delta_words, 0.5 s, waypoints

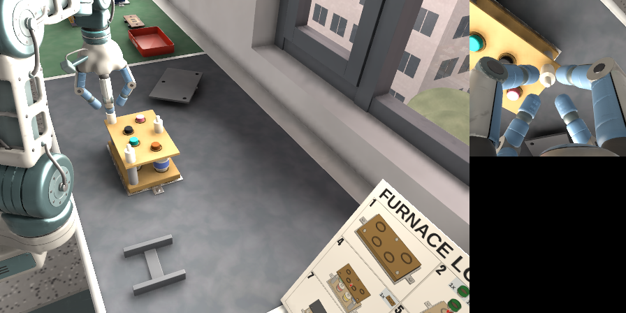R -280 516 798, 0 100 0, -34 0 94, 34, tips 0 -27 157, 26 0 158, 0 27 157, -26 0 157. Base. Camera 667, 4 64 76, 100 -6 0

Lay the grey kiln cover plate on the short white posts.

R left 2 up 15 away 2 tipaway 0 open 3t500497500i503500500m500504500r496500500 B500500500
